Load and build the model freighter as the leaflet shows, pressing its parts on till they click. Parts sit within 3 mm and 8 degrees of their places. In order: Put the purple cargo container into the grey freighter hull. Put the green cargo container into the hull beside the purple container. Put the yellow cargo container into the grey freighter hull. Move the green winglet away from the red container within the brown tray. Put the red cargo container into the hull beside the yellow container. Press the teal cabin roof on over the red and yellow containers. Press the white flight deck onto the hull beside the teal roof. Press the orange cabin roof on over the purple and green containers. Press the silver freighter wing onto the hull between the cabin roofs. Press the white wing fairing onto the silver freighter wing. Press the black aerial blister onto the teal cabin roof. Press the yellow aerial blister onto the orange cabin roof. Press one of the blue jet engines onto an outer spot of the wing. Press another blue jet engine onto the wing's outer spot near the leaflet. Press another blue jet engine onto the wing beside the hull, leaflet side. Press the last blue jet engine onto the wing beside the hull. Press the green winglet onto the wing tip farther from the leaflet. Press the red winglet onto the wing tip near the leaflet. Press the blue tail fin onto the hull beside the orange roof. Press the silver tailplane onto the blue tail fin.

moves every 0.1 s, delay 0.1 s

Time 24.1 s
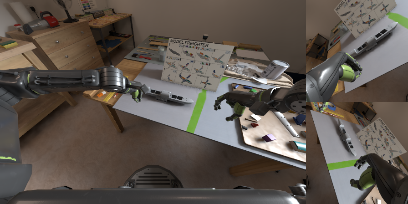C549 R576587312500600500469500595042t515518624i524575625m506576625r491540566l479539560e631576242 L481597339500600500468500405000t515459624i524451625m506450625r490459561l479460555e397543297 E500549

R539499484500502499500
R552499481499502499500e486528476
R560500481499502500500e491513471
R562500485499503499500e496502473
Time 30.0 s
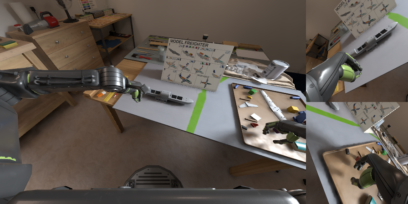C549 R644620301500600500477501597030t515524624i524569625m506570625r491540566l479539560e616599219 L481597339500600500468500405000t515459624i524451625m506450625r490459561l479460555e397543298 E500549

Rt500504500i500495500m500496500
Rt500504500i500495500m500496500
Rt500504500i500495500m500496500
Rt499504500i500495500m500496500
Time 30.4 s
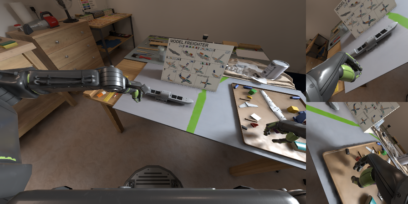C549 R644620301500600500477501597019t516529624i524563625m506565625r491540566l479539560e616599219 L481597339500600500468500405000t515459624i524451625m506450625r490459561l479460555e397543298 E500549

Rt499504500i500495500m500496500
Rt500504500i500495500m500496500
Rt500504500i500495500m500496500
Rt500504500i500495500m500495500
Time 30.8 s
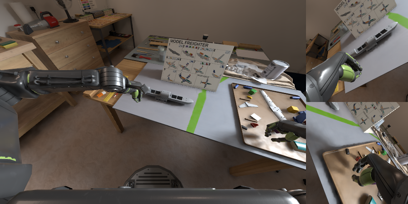C549 R644620301500600500477501597009t515534624i524556625m506559625r491540566l479539560e616599219 L481597339500600500468500405000t515459624i524451625m506450625r490459561l479460555e397543298 E500549

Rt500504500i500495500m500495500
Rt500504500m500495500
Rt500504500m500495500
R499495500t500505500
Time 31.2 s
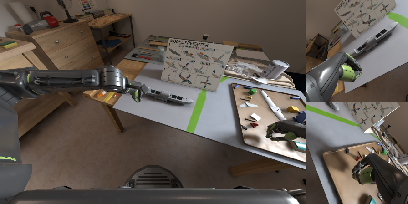C549 R644620301500600500477501597000t515539624i524551626m506553625r491540566l479539560e616599219 L481597339500600500468500405000t515459624i524451625m506450625r490459561l479460555e397543298 E500549

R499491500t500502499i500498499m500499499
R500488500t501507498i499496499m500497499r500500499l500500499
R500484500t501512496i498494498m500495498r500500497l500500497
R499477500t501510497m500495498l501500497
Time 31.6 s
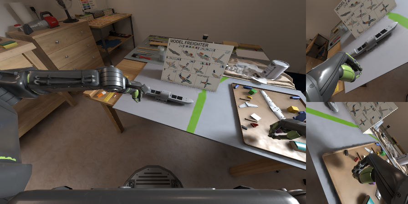C549 R645617301500600500477501597000t515542624i524550626m506551625r491540565l479539559e617598220 L481597339500600500468500405000t515459624i524451625m506450625r490459561l479460555e397543298 E500549

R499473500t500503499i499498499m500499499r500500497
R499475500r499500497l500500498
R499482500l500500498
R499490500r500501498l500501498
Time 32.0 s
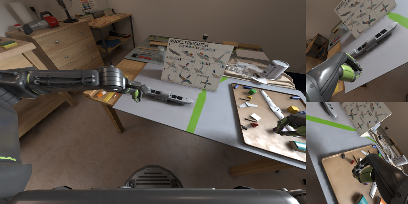C549 R644607301501600500478501597000t515542624i523550626m506551625r490540561l479540556e620595222 L481597339500600500468500405000t515459624i524451625m506450625r490459561l479460555e397543298 E500549

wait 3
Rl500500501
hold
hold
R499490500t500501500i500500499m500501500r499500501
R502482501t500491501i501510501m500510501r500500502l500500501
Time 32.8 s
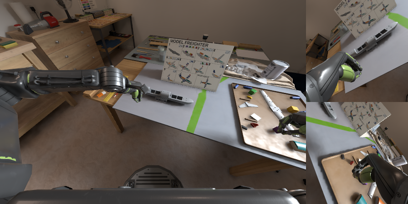C549 R644605301500600500477501597000t515542624i523551626m506551625r490541560l478540555e621594222 L481597339500600500468500405000t515459624i524451625m506450625r490459561l479460555e397543297 E500549

R514483507500503500500t500480501i501520501m500515501r500500504l501498503
R527489514500506500500t500478500i500518500m500520500e513479511
R538494521500508500500i499515499m500516500l500499503
R542499523500508500500r500500502
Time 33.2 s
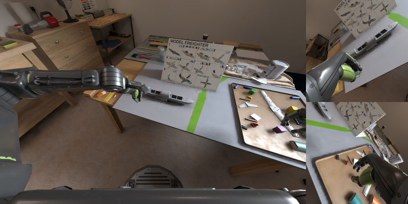C549 R651599304500600500482500598027t515525625i524567626m506566626r490541564l479539558e625588226 L481597339500600500468500405000t515459624i524451625m506450625r490459561l479460555e397543298 E500549

R533510517501507499500
R520520509501505499500
R508522504
R501517501
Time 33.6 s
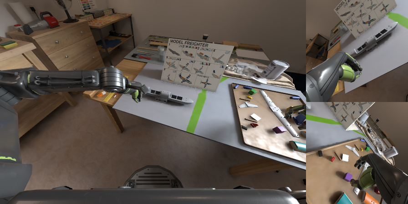C549 R665604312499600500492500600042t515518624i523575625m506576626r490541566l478539559e629581232 L481598339500600500468500405000t515459624i524451625m506450625r490459561l479460555e397543297 E500549

R499509499
R499502499
hold
hold
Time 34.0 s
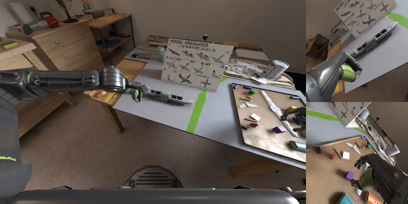C549 R666609312500600500492500600042t515518624i523575625m506576626r490541566l478539559e628583231 L480598339500600500468500405000t515459624i524451625m506450625r490459561l479460555e397543297 E500549

hold
R500506500500499500500
R501514500500498500500
R501519499
R500520499500499500500
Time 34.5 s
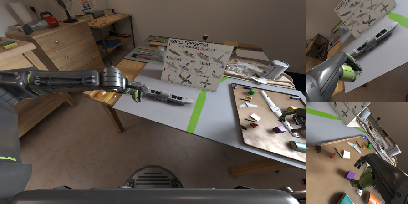C549 R666612312500600500491500600042t515518624i523575625m506576626r490541566l478539559e627584232 L481598339500600500468500405000t515459624i524451625m506450625r490459561l479460555e397543297 E500549

R500517500500499499500
R499511500
R499505499
hold
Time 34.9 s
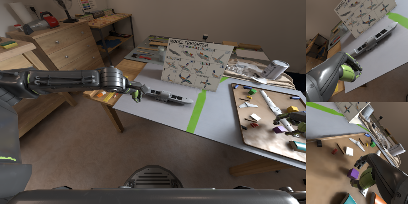C549 R666620312500600500489500599042t515518624i523575625m506576626r490541566l478539559e626587231 L481598339500600500468500405000t515459624i524451625m506450625r490459561l479460555e397543297 E500549

hold
R499499500t500506500i500495500m500494500
hold
Rt500506500i500495500m500494500
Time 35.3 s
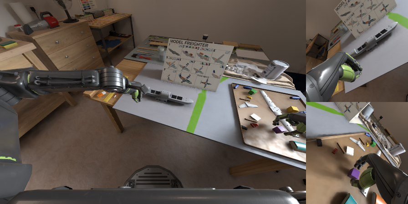C549 R666621312500600500489500599036t515521624i523573625m506573626r490541566l478539559e626587231 L481598339500600500468500405000t515459624i524451625m506450625r490459561l479460555e397543297 E500549

Rt500504500i500496500m500494500
Rt500504500i500496500m500494500
Rt500504500i500496500m500494500
Rt500499500i500495500m500499499
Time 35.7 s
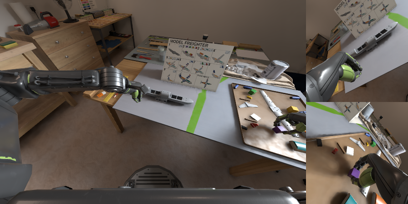C549 R666621312500600500489500599026t515526625i523567625m506566626r490541566l478539559e626587231 L481598339500600500468500405000t515459624i524451625m506450625r490459561l479460555e397543297 E500549

Rt500501500i501500500m500498499
Rt500508498i500499499m500496498
Rt501514497i499497499m500494498r500500497l501501498
R499498499t501517495i499494498m499492497
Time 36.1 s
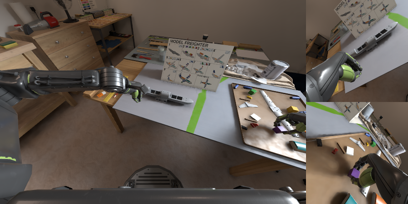C549 R666621312500600500489500599025t515526625i524566625m507565625r490541565l478539559e626587231 L481598339500600500468500405000t515459624i524451625m506450625r490459561l479460555e397543297 E500549

R499495499t501515496r500500497l501501497
R499491500i499493498r500500497
R499487500m500491497l500500498
R499484500r500500497l500500498
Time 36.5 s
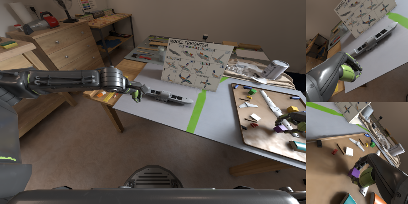C549 R666618312501600500489500599023t515528624i523566625m506565625r490541561l479540556e626587231 L481598339500600500468500405000t515459624i524451625m506450625r490459561l479460555e397543297 E500549

R499478500
R500472500r500501497l500501498
R499475500
R499482499r499501498l500501498e505490500
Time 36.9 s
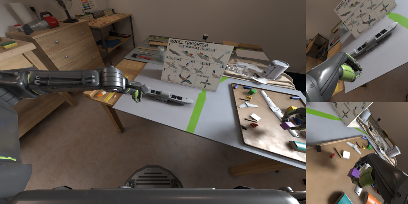C549 R666609312501600500489500599023t515527624i523566625m506565626r491541558l479541553e628583232 L481598339500600500468500405000t515459624i524451625m506450625r490459561l479460555e397543297 E500549

R499490499
R499496500
Rr500501499l500501499
hold
hold
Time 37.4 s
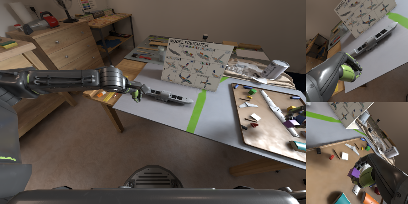C549 R666605312500600500489500599023t515527624i523566625m506565626r490542556l478542552e629580232 L481597339500600500468500405000t515459624i524451625m506450625r490459561l479460555e397543297 E500549

R499489499
R496480501
R480482508500501500500
R462490515500503500500
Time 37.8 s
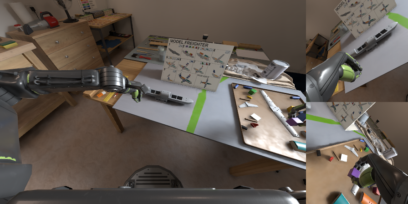C549 R665600313500600500490500599023t515527624i523566625m506565626r490543556l478542551e630579233 L480597339500600500468500405000t515459624i524451625m506450625r490459561l479460555e397543297 E500549

R450496519500504500500
R444498522500504500500
R442499523500504501500
R442499523500504501500e503493505
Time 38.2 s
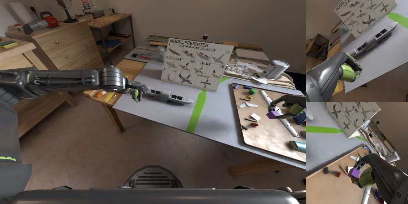C549 R643599322501600499495501600023t515527624i523566625m506565626r490543556l478542551e629582232 L481597339500600500468500405000t515459624i524451625m506450625r490459561l479460555e397543297 E500549

R442498523501504500500e506485508
R444498522501504500500
R456499518
R468499513501502501500
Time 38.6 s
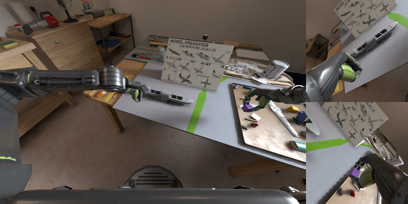C549 R618599331501600499501501600023t515527624i523566625m506565626r490543556l478542551e631576236 L481597339500600500468500405000t515459624i524451625m506450625r490459561l479460555e397543297 E500549

R474498511501502501500
R475498510500502500500e506471511
R476498509500502500500e503479514
R478498508e498500517
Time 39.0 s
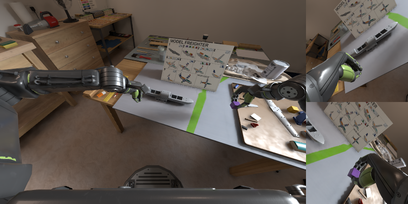C549 R607599336501600499504501600023t515527624i523566625m506565626r490543556l478542551e634564241 L481597339500600500468500405000t515459624i524451625m506450625r490459561l479460555e397543297 E500549

R479499509501501500500e494519520
R478500508500502501500
R478499508
R477498508501501500500
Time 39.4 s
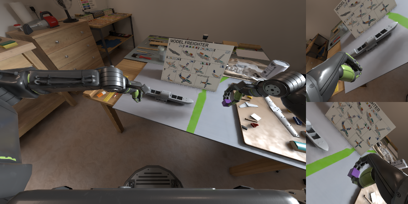C549 R597599340499600499507501600023t515527624i523566625m506565626r490543556l478542551e632569249 L481597339500600500468500405000t515459624i524451625m506450625r490459561l479460555e397543297 E500549

R466499513501502499500
R451499519500504499500t500514496m500492497
R442498523500504500500
R440498523500504500500
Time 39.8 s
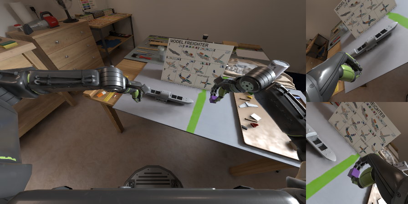C549 R580599347500600500511500599023t515527624i523566625m507565625r490543556l478542551e623581265 L481597339500600500468500405000t515459624i524451625m506450625r490459561l479460555e397543297 E500549

R441499522500504499500
R442499522500504499500
R442499523501504500500
R442499523501504500500
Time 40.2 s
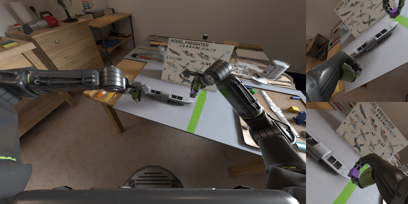C549 R555599357500600499517501599023t515527624i523566625m507565625r490543556l478542551e604588287 L481597338500600500468500405000t515459624i524451625m506450625r490459561l479460555e397543297 E500549

R442499522500504500500
R443499522500504500500
R443499522501504500500
R443499522501504500500e451483522
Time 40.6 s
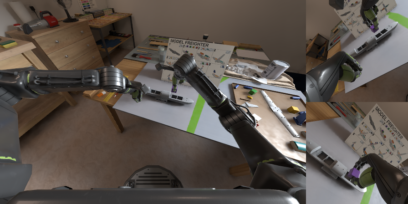C549 R529599367500600499523501597023t515527624i523566625m507565625r490543556l478542551e581587302 L481597338500600500468500405000t515459624i524451625m506450625r490459561l479460555e398543297 E500549

R443499522501504500500e456472521
R445500522501504501500e454472517
R457508517501503501500
R472519511
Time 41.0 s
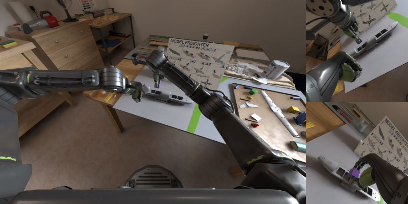C549 R505600377501600499529500596023t515527624i523566625m507565625r490543556l478542551e560577311 L481597338500600500468500405000t515459624i524451625m506450625r490459561l479460555e398543297 E500549

R487523506501501501500
R497521501
R502513499
hold
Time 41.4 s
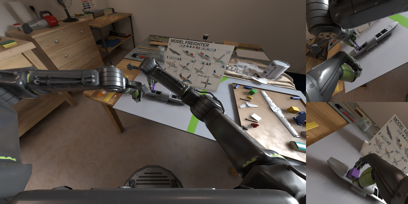C549 R499609379500600500530500595023t515527624i523566625m507565625r490543556l478542551e552578310 L481597338500600500468500405000t515459624i524451625m506450625r490459561l479460555e398543297 E500549

hold
hold
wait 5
R502499499
hold
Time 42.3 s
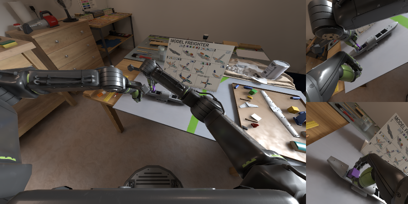C549 R500609379500600500530500595023t515527624i523566625m507565625r490543556l478542551e552579310 L481597338500600500468500405000t515459624i524451625m506450625r490459561l479460555e398543297 E500549

hold
hold
R501501498
R501503497
R501504498
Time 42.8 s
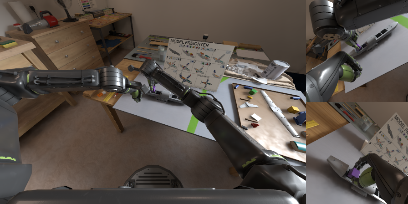C549 R500610379500600500530500595023t515527624i523566625m507565625r490543556l478542551e552580310 L481597338500600500468500405000t515459624i524451625m506450625r490459561l479460555e398543297 E500549

R501503499
R502502500
R503502500
R503503500
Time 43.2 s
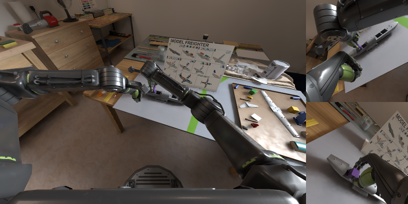C549 R500612379500600500530500595023t515527624i523566625m507565625r490543556l478542551e553581309 L481597338500600500468500405000t515459624i524451625m506450625r490459561l479460555e398543297 E500549

R502503500
R502504499
R501506499
R501508499500501499500
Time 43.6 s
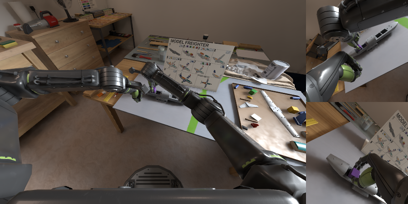C549 R500613379500600501530499595023t515527624i523566625m507565625r490543556l478542551e553582309 L481597338500600500468500405000t515459624i524451625m506450625r490459561l479460555e398543297 E500549

R502509498
R502507498
R502504499
hold
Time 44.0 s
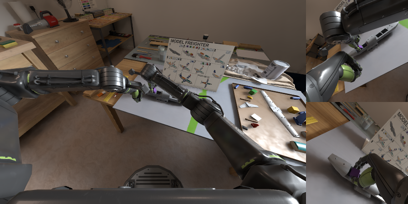C549 R500615379501600501531499595023t515527624i523566625m507565625r490543556l478542551e553582309 L481597338500600500468500405000t515459624i524451625m506450625r490459561l479460555e398543297 E500549

hold
hold
hold
hold
R503500498i500494499m499493499
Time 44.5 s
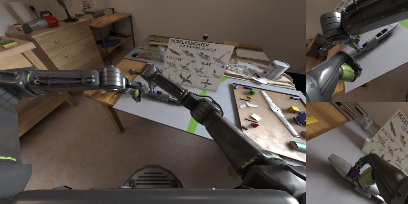C549 R500615379501600501531499595023t515527624i523566625m507565625r490543556l478542551e553582309 L481597338500600500468500405000t515459624i524451625m506450625r490459561l479460555e398543297 E500549

R503498498
R502498499
hold
hold
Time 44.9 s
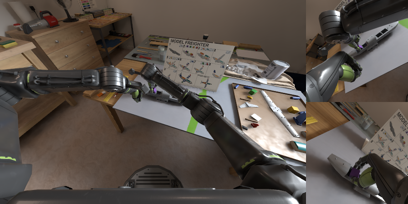C549 R500614379501600501531499595023t515527624i524566625m506565626r490543556l478542551e553582309 L481597338500600500468500405000t515459624i524451625m506450625r490459561l479460555e398543297 E500549

hold
hold
R501495498
R500490497501500501500
R499487497
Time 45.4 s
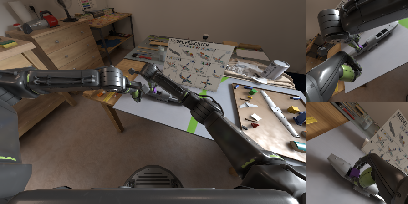C549 R500613378501600500531499595023t515527624i524566625m506565626r490543556l478542551e553582309 L481597338500600500468500405000t515459624i524451625m506450625r490459561l479460555e398543297 E500549

R499488497501499500500
R499494498501499500500
R500499499
R502502500
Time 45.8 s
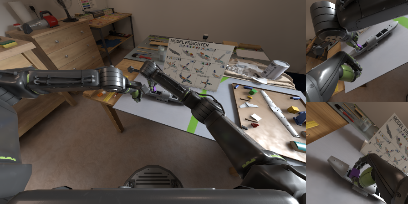C549 R500610378500600502530498595023t514527624i524566625m506565626r490543556l478542551e553581309 L481597338500600500468500405000t515459624i524451625m506450625r490459561l479460555e398543297 E500549

R503503500
R503503500
R502502500t502514496i499494498m499492496
R501503499
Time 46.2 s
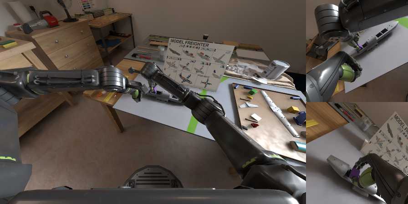C549 R500612378500600502530498595023t515527624i524566625m506565626r490543556l478542551e554582309 L481597338500600500468500405000t515459624i524451625m506450625r490459561l479460555e398543297 E500549

R501505499
R500505499
R500504499
R500503499
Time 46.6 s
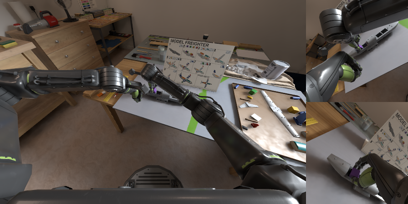C549 R500614378500600502530498595023t515527624i523566625m506565625r490543556l478542551e554583308 L481597338500600500468500405000t515459624i524451625m506450625r490459561l479460555e398543297 E500549

R501502499
hold
hold
hold
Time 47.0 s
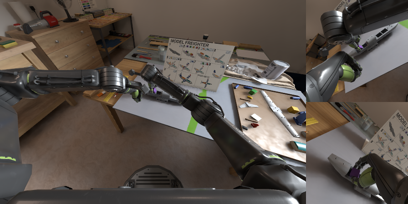C549 R500615378500600502530498595023t515527624i523566625m506565625r490543556l478542551e553583308 L481597338500600500468500405000t515459624i524451625m506450625r490459561l479460555e398543297 E500549

hold
hold
R501497499
R501494499m500493498
R501491499e501493503
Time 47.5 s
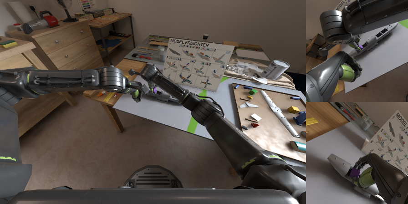C549 R500614378500600502530498595023t515527624i523566625m506565625r490543556l478542551e553583308 L481597338500600500468500405000t515459624i524451625m506450625r490459561l479460555e398543297 E500549

R501490499
R501493499
hold
hold
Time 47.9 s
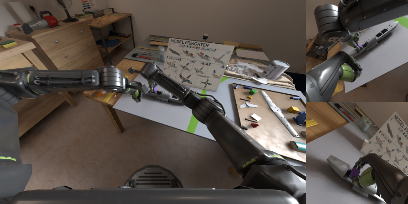C549 R500612378500600502530498595023t515527624i523566625m506565626r490543556l478542551e554581309 L481597338500600500468500405000t515459624i524451625m506450625r490459561l479460555e398543297 E500549

hold
hold
Rt500514497 L501499499
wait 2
R501498499500500502500
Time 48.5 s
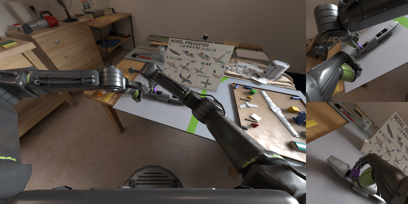C549 R500611378500600502530498595023t515527624i523566625m506565626r490543556l478542551e554581309 L481597338500600500468500405000t515459624i524451625m506450625r490459561l479460555e398543297 E500549

R501498499501500504500
R502499498501500505500
R503499498501501505500
R502499499501501505500
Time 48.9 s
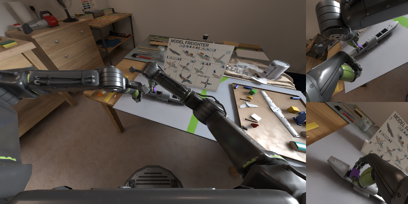C549 R500611378495600503530499595023t515527624i523566625m506565626r490543556l478542551e556582309 L481597338500600500468500405000t515459624i524451625m506450625r490459561l479460555e398543297 E500549

R501498499501500505500
R501498499501500505500
R502499499501500505500
R502499498501500505500
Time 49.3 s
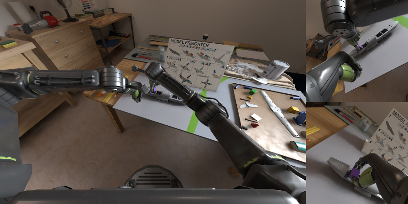C549 R500611378488599504531500595023t515527624i523566625m506565626r490543556l478542551e558585308 L481597338500600500468500405000t515459624i524451625m506450625r490459561l479460555e398543297 E500549

R501498498501500505500
R501498499501500505500
R502499499500500505500
R502499499500500505500
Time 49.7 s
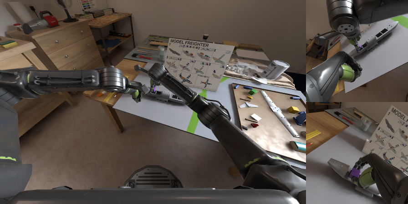C549 R500611378481598506531501595023t515527624i523566625m506565626r490543556l478542551e561587307 L481597338500600500468500405000t515459624i524451625m506450625r490459561l479460555e398543297 E500549

R501498498501500505500
R501498498501500505500
R502499499501500505500
R501499499501500505500
